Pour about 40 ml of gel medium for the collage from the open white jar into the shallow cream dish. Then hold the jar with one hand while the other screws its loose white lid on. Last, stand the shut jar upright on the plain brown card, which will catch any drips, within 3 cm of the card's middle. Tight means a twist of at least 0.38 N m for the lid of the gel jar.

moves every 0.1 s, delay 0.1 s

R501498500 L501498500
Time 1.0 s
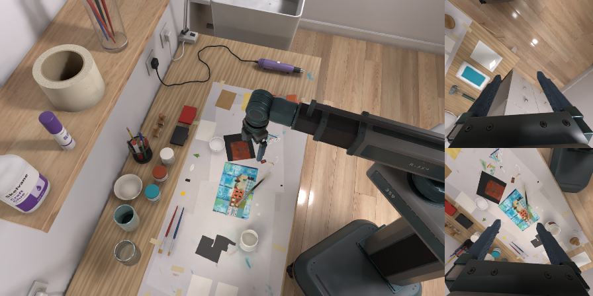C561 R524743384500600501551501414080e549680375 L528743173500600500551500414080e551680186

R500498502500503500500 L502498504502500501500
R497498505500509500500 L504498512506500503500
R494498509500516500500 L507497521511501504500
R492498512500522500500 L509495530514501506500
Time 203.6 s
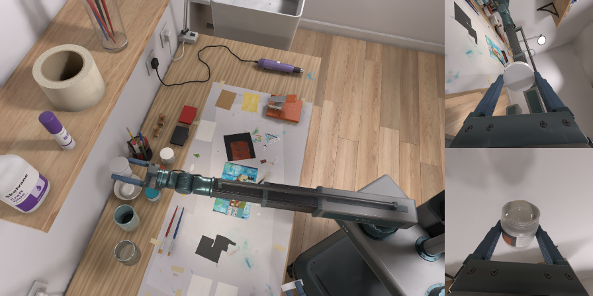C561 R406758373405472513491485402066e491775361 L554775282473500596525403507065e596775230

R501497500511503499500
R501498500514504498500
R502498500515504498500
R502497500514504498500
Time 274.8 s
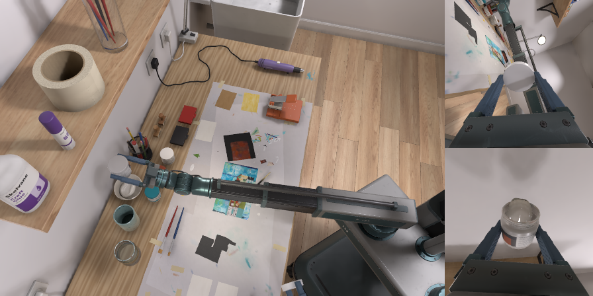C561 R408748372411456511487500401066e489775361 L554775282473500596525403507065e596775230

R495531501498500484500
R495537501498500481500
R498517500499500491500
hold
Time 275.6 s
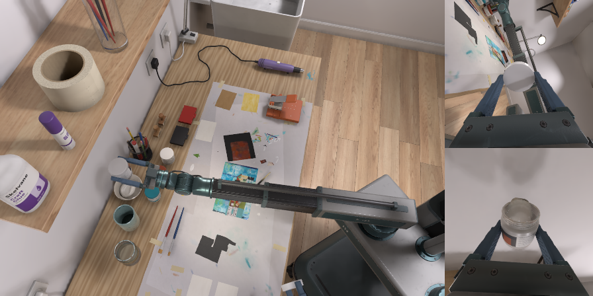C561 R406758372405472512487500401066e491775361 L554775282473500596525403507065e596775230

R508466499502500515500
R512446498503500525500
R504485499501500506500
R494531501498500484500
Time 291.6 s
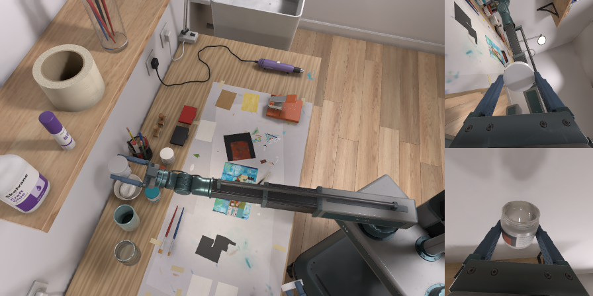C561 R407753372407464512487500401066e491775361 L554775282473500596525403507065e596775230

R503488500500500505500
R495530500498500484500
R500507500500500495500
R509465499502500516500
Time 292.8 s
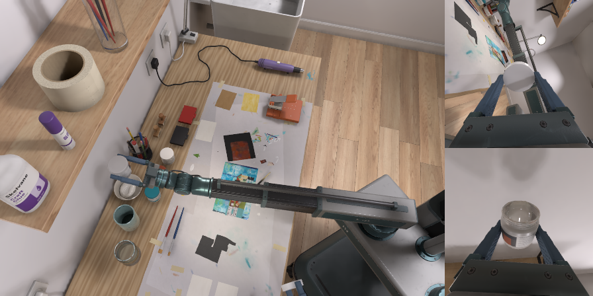C561 R407753372407464512487500401066e491775361 L554775282473500596525403507065e596775230

R503488500501500505500
R495530501498500484500
R500507500499500496500
R508465499502500516500
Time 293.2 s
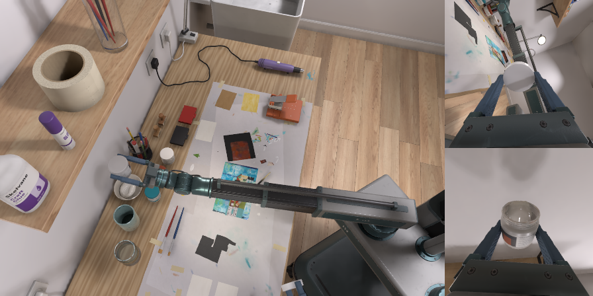C561 R407753372407464512487500401066e491775361 L554775282473500596525403507065e596775230

R503488499501500505500
R495530501498500484500
R500507500499500496500
R509465499502500516500
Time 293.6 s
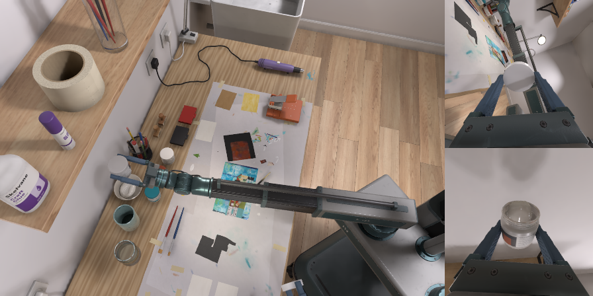C561 R407753372407464512487500401066e490775361 L554775282473500596525403507065e596775230

R503488499501500505500
R495530500498500484500
R500507500500500496500
R509465499502500516500
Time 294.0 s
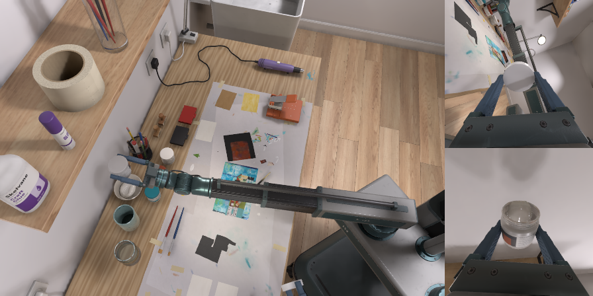C561 R407753372407464512487500401066e491775361 L554775282473500596525403507065e596775230

R503488500501500505500
R495530500498500484500
R500507500499500496500
R508465499502500516500
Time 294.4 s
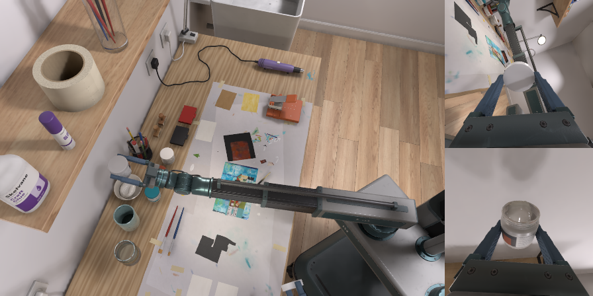C561 R407753372407464512487500401066e491775361 L554775282473500596525403507065e596775230

R503488499501500505500
R495530500498500484500
R500507500499500496500
R509464499502500517500
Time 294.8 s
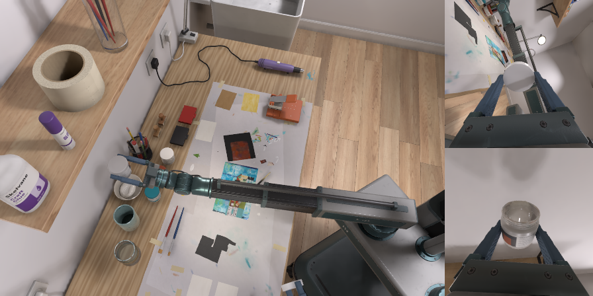C561 R407753372407464512487500401066e491775361 L554775282473500596525403507065e596775230

R504485500501500506500
R495531501498500484500
R494537501498500481500
R498517500499500491500
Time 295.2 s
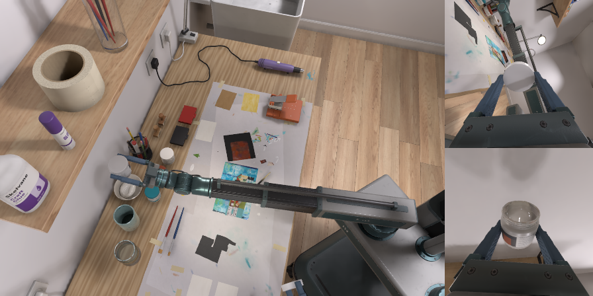C561 R406757372405471512487500401066e491775361 L554775282473500596525403507065e596775230

hold
hold
hold
hold
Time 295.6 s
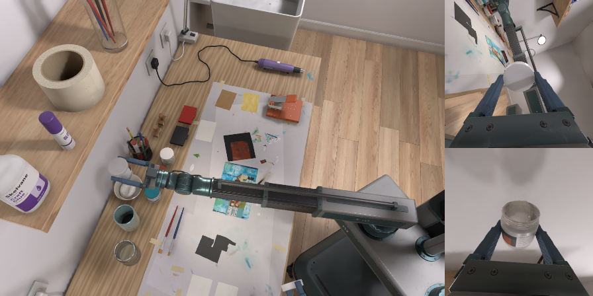C561 R406759372405473512487500401066e491775361 L554775282473500596525403507065e596775230

hold
hold
hold
hold
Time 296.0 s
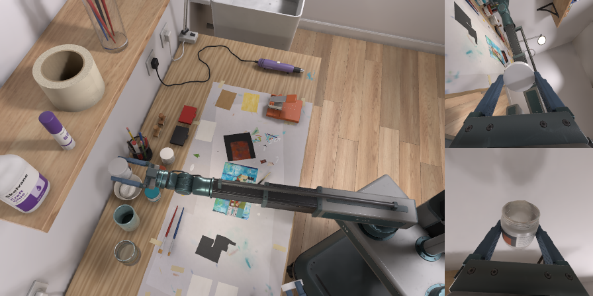C561 R406758372405472512487500401066e491775361 L554775282473500596525403507065e596775230

hold
R502493499e500496499 L501494500e500496500
R502486499e500488499 L501487500e500488500
R501478500e500481499 L502478500e500481500
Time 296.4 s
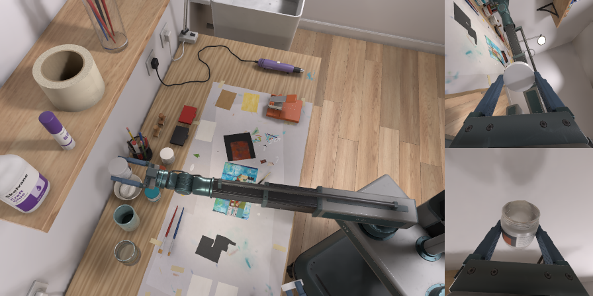C561 R406756372405472512487500401066e491773361 L554773282473500596525403507065e596773230

R501472500e499477500 L502472500e500477500
R501467500e498476500 L501468500e500476500
R502468500e499477500 L501470499e499477500
R501472500e499477500 L501472499e500477500
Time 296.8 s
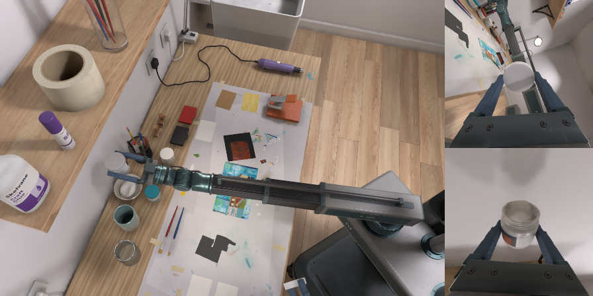C561 R406745372405471512487500401066e491763361 L554762282473498596525403505065e596763230

R501473500e500477499 L502473500e500477500
R501473500e500477499 L501474500e500477500
R502474499e500477499 L501475500e500477500
R502479499e501478499 L501480499e500478500
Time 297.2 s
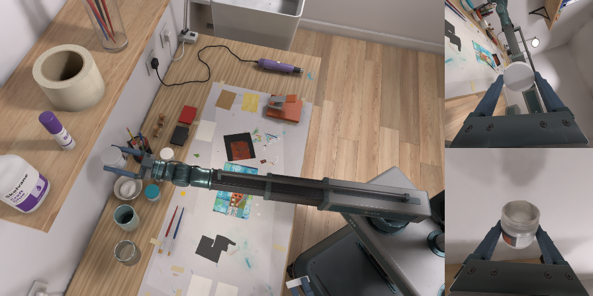C561 R406736372405471512487500401066e491753361 L554753282473499596525403506065e596753230

R502487499e501487499 L502488500e500487500
R501495500
hold
hold
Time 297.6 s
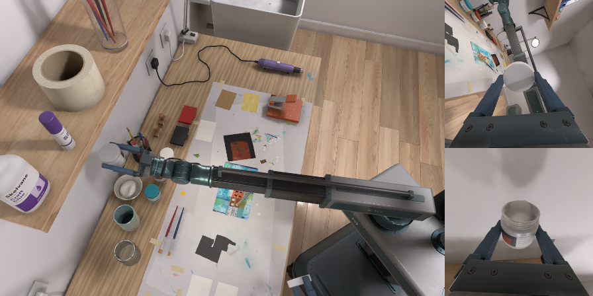C561 R406733372405473512487500401066e491750361 L554750282473500596525403507065e596750230

hold
R499505501499501497500
R496514503499501492500
R493526502498500487500
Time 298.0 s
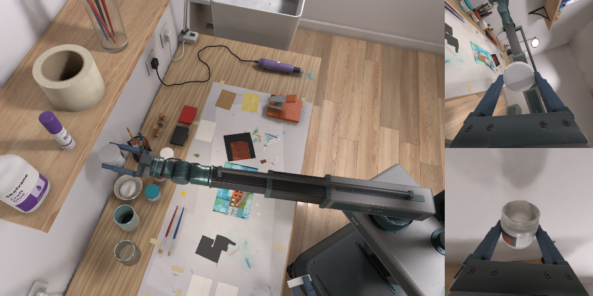C561 R405736372403477513487500401066e491750361 L554750282473500596525403507065e596750230

R493534502498500483500
R494538501498500482500
R495539500498500481500
R497539500497500481500
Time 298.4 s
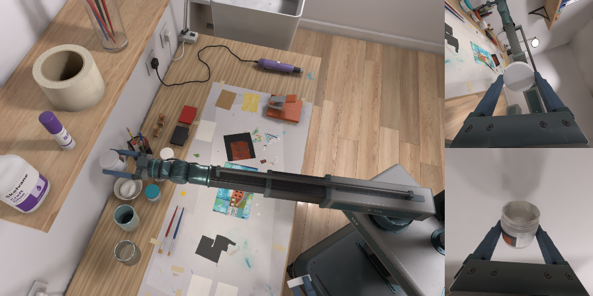C561 R402752373401502513487500401066e489750361 L554750282473500596525403507065e596750230

R500539500497500481500
R502538500497500481500
R504537500498500481500
R506536499498500481500
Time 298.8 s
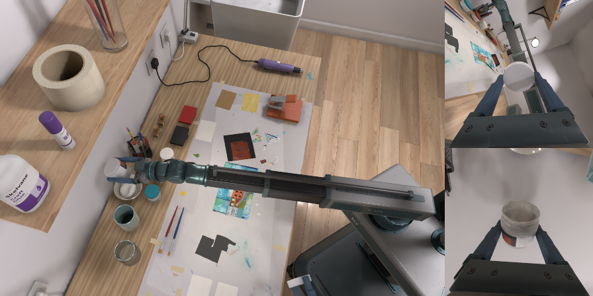C561 R402768373405529513487500401066e487750362 L554750282473500596525403507065e596750230

R508535499497500482500
R509531498497500483500
R509526499498500485500
R507518499499500489500
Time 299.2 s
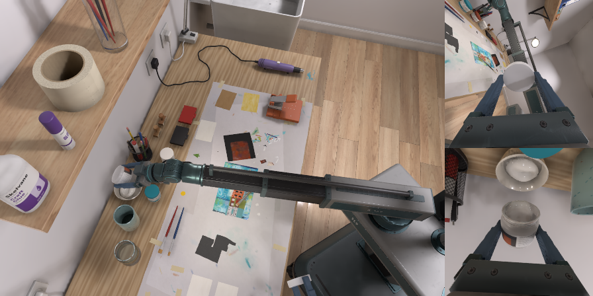C561 R405782373415551511487500401066e484750362 L554750282473500596525403507065e596750230

R505510499499500493500
R503503499
hold
hold
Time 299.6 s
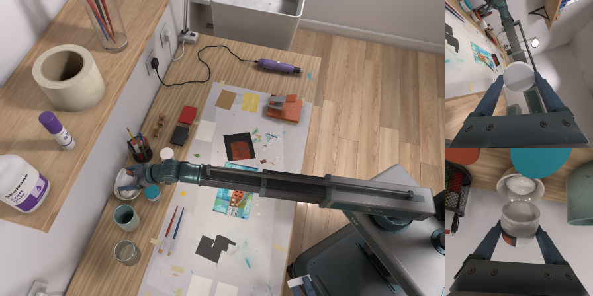C561 R406786373418556511487500401066e483750362 L554750282473500596525403507065e596750230

hold
hold
hold
hold
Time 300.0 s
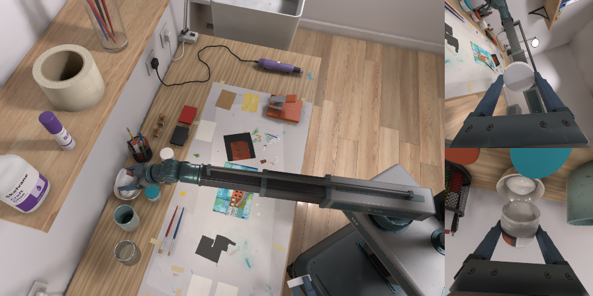C561 R406786373418556511487500401066e483750362 L554750282473500596525403507065e596750230

hold
R501496500500500501500
R499487501501500506500
R497477501502500511500
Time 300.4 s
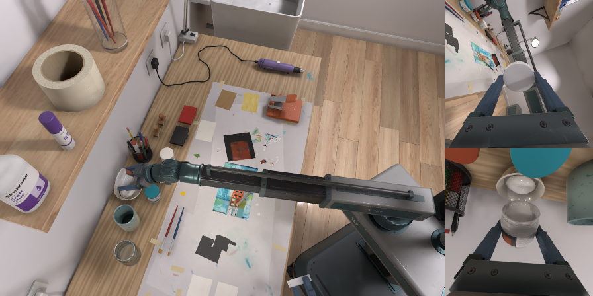C561 R405784373416554511487500401066e483750362 L554750282473500596525403507065e596750230

R497470501502500514500
R497467501502500516500
R498470501502500514500
R500477501502500510500
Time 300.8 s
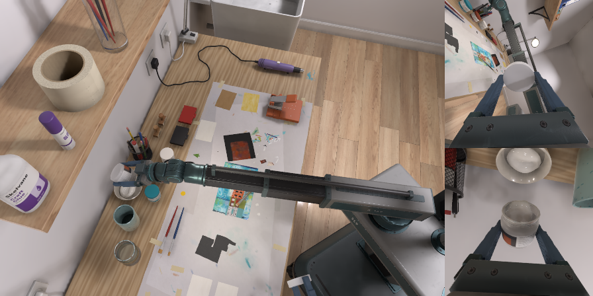C561 R404773373407536512487500401066e487750362 L554750282473500596525403507065e596750230

R501486501501500506500
R501493500
hold
hold
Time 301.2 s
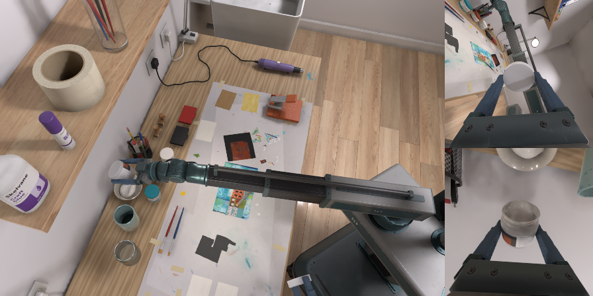C561 R403770374406531513487500401066e488750362 L554750282473500596525403507065e596750230

hold
hold
R501500500 L501501499
R501507500e500509499 L501508499e499509499
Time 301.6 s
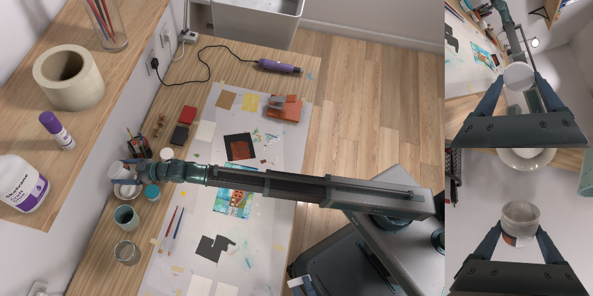C561 R403770374406531513487500401066e488750362 L554750282473500596525403507065e596750230

R501515500e500517499 L501516500e500517500
R501519500e500521499 L501519500e500521500
R502515500e500518499 L501516500e500518500
R502507500e500510499 L502508499e500510500
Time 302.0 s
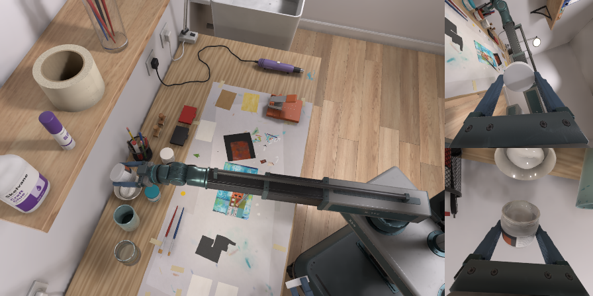C561 R403777374406531513487500401066e488758362 L554758282473500596525403507065e596758230

hold
L502498500
hold
hold
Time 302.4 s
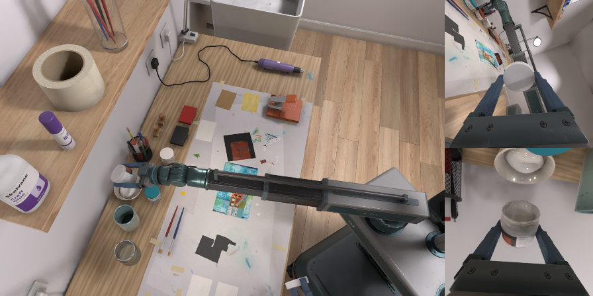C561 R404778374406531513487500401066e488758362 L554758282473500596525403507065e596758230

R502468499502501514500
R502449499503501523500
R501489498500500504500
R498535499497500483500
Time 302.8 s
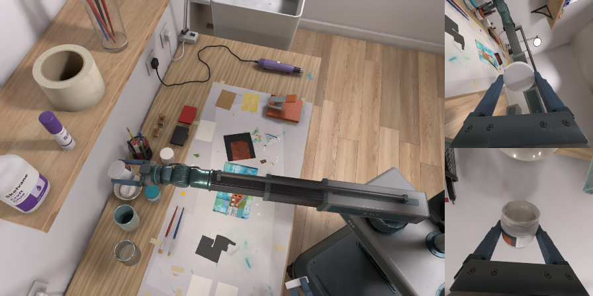C561 R404769373402517514486500401066e490758361 L555758282473500596525403507065e596758230

R500509500499500495500
R504463500503500516500
R504487500501500505500
R500532499498500484500
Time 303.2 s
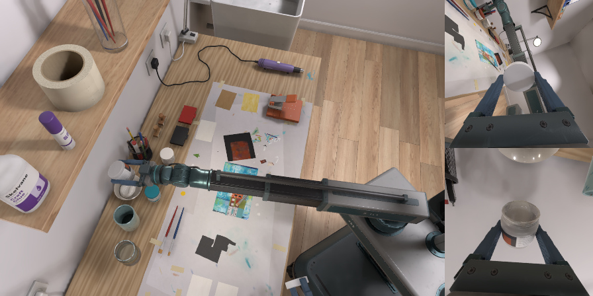C561 R404770374403518514486500401066e490758361 L555758282473500596525403507065e596758230

R499508499499500496500
R503462499502500517500
R504486500501500505500
R500532500498500484500
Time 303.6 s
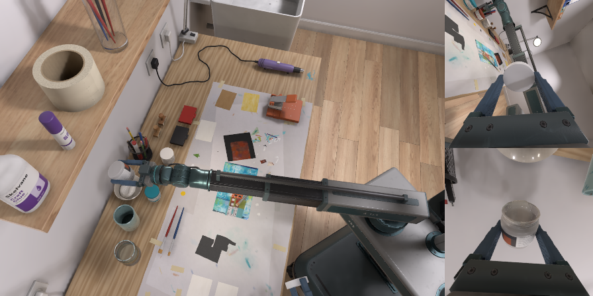C561 R404769373403517514486500401066e490758361 L555758282473500596525403507065e596758230

R499508500499500496500
R503463499502500516500
R504487499501500505500
R500532500498500484500
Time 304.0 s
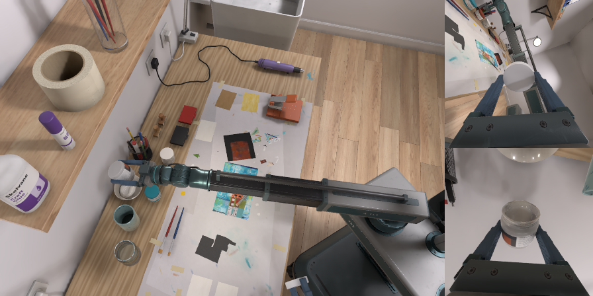C561 R404770373403518514486500401066e490758361 L555758282473500596525403507065e596758230

R499508500499500496500
R504462500502500516500
R504486500501500505500
R500532500498500484500
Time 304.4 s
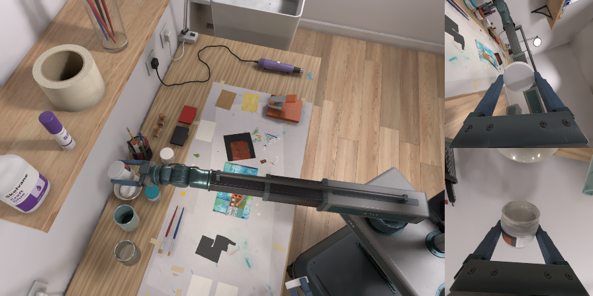C561 R404769373403517514486500401066e490758361 L555758282473500596525403507065e596758230

R499508499499500496500
R504462499502500516500
R504487499501500505500
R500532500498500484500
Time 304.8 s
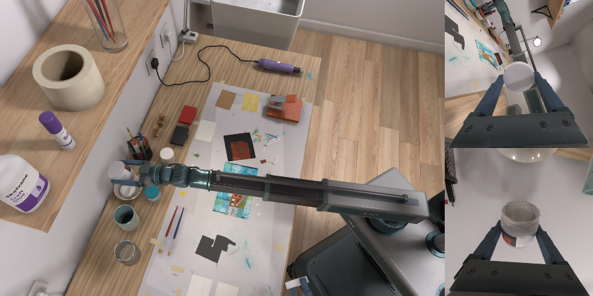C561 R404769373403518514486500401066e490758361 L555758282473500596525403507065e596758230

R499508500500500496500
R503462500502500516500
R504487499501500505500
R500532500498499484500
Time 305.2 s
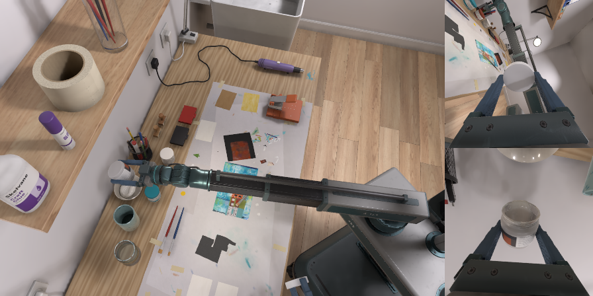C561 R404770373403518514486500401066e490758361 L555758282473500596525403507065e596758230

R499508500499499496500
R503462500502500517500
R504486499501500505500
R500532499498500484500
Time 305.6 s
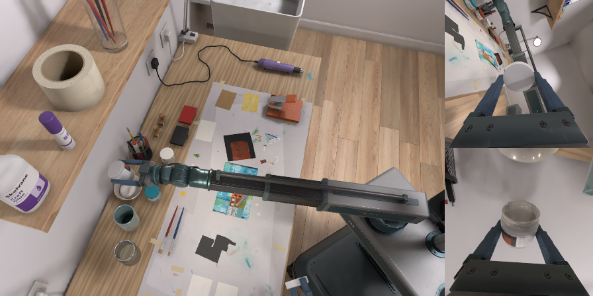C561 R404769373402517514486500401066e490758361 L555758282473500596525403507065e596758230

R500508500499500496500
R504463500502500516500
R504487500501500505500
R500532500498500484500
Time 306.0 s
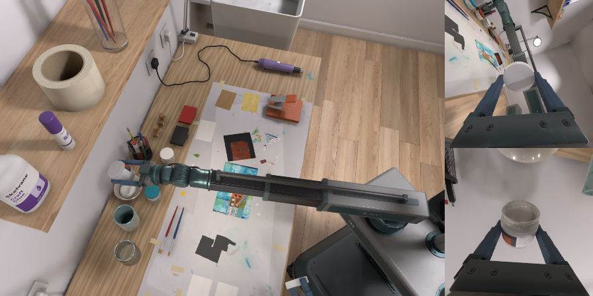C561 R404770374403518514486500401066e490758361 L555758282473500596525403507065e596758230

R499508499499500496500
R503462499502500517500
R504486499501500505500
R500532500498500484500
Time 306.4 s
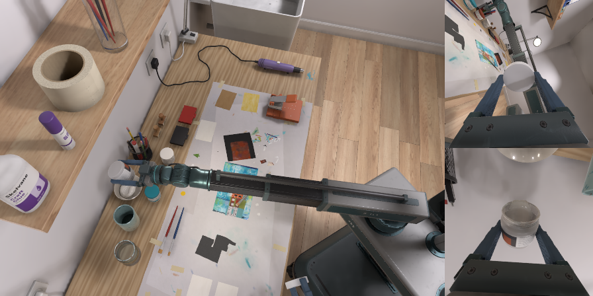C561 R404769373402517514486500401066e490758361 L555758282473500596525403507065e596758230

R499508500500500495500
R503463500502500516500
R504487499501500505500
R500532500498500484500
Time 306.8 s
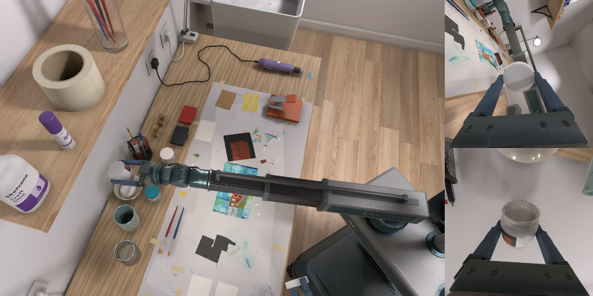C561 R404770373403518514486500401066e490758361 L555758282473500596525403507065e596758230

R499508500499500496500
R504462500502500517500
R504486500501500505500
R500532499498500484500
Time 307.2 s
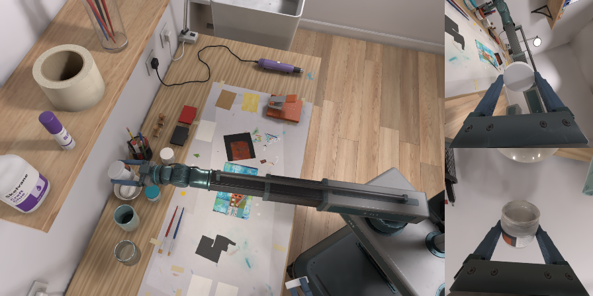C561 R404769373402517514486500401066e490758361 L555758282473500596525403507065e596758230

R499508500499500496500
R504462499502500516500
R504487500501500505500
R500532499498500484500
